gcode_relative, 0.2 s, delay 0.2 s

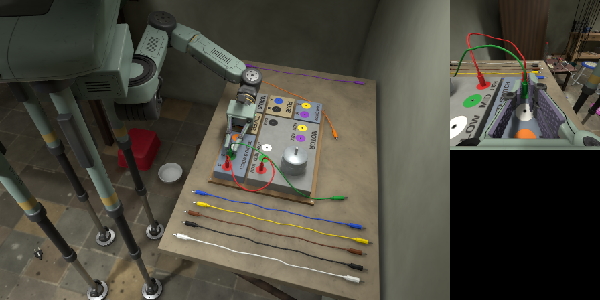R 480 -73 74, -34 -91 -22, -94 35 0, 11. Base. Camera 405 -749 845, 5 65 -76, 100 -8 0

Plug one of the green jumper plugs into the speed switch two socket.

G91 G1 X0.2 Y0.6 Z0.4 A0.0 B0.0 C0.0 S25.6
